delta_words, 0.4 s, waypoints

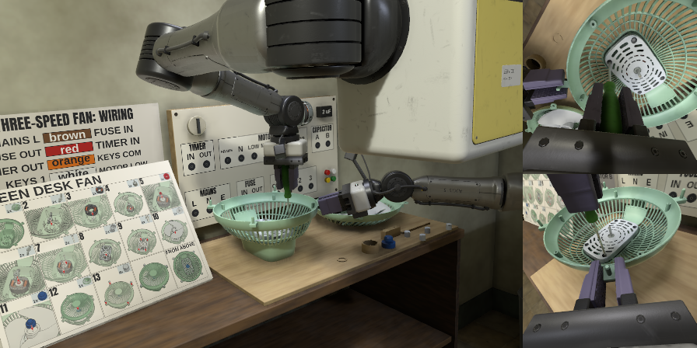R 137 298 1027, -95 26 19, 19 0 98, 16. L 48 238 1027, 0 100 0, -94 0 34, 21. Base. Camera 431, -1 20 98, 100 6 0

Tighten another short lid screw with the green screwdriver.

R right 0 close 7 L right 1 up 2 near 1 ccw 21 close 8
